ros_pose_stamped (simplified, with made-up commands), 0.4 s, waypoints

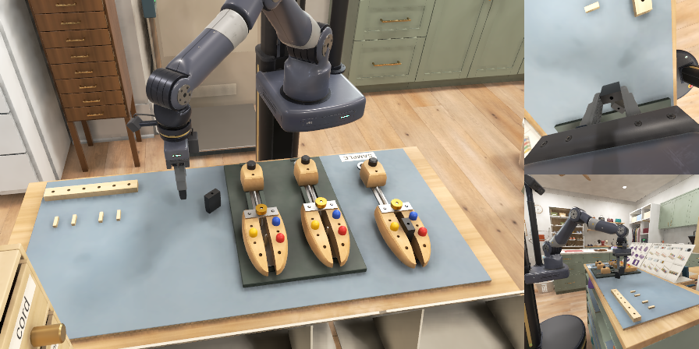R 440 -468 112, 0 0 -100, -99 17 0, 35. Base. Camera 1218 -551 766, -72 25 -64, 32 95 1
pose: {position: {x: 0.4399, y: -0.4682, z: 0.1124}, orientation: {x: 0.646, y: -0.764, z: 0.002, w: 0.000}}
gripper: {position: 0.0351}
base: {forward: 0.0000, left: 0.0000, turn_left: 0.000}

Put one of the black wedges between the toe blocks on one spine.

pose: {position: {x: 0.5374, y: -0.3898, z: 0.1682}, orientation: {x: 0.646, y: -0.764, z: 0.000, w: 0.000}}
gripper: {position: 0.0295}
